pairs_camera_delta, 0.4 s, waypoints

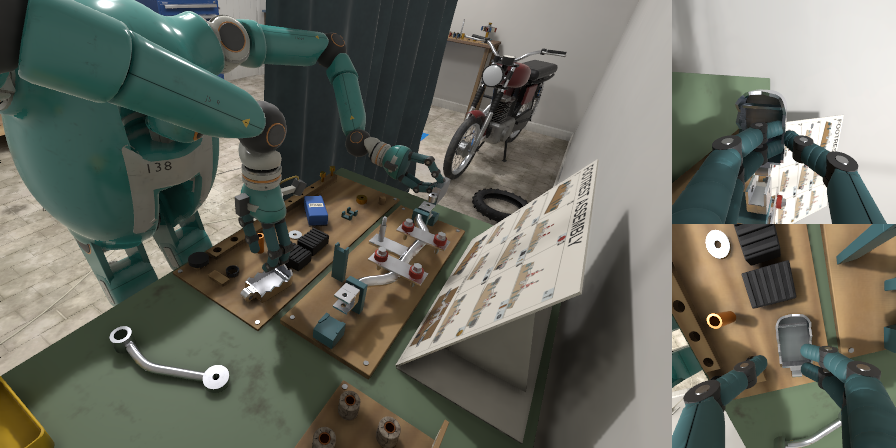R -130 53 654, -10 81 57, 69 47 -55, 36, tips 0 -27 145, 12 26 146, -12 26 147. L 252 -105 903, 82 48 -33, 18 -75 -63, 0, tips 0 6 145, 12 -7 146, -12 -7 146. Base. Camera 1346, 9 -81 -57

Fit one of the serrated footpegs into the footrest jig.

R: position x=+0 y=+0 z=+0 grip=+1 thumb thumb_x=+0 thumb_y=+0 thumb_z=+0 index index_x=+0 index_y=+0 index_z=+0 middle middle_x=+0 middle_y=+0 middle_z=-1 | L: position x=-3 y=+13 z=-10 rotation rx=-0.3 ry=+0.9 rz=-0.5 thumb thumb_x=+0 thumb_y=-33 thumb_z=-24 index index_x=+0 index_y=+29 index_z=-18 middle middle_x=+0 middle_y=+30 middle_z=-19 | base forward=+0 left=+0 turn_left=+0.0
